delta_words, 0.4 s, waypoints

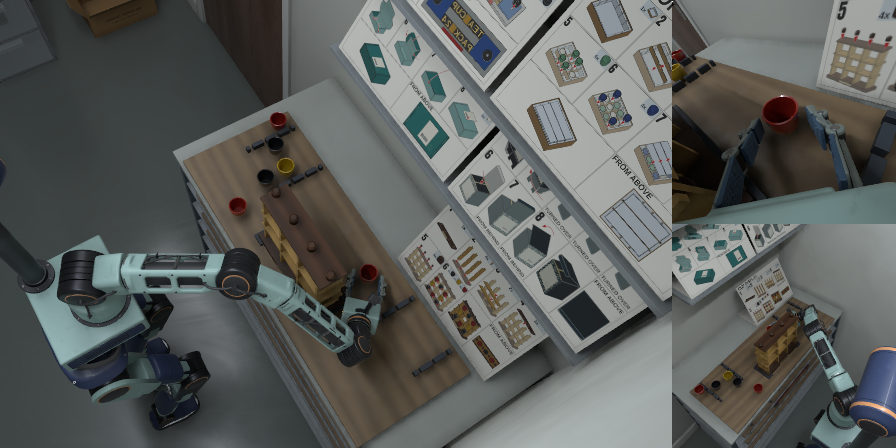R 204 1700 630, 19 50 84, 98 0 -22, 68. Base. Camera 1744, 6 90 43, 100 -7 0

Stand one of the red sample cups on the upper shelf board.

R down 1 tipnear 1 cw 1 close 31 B500500500
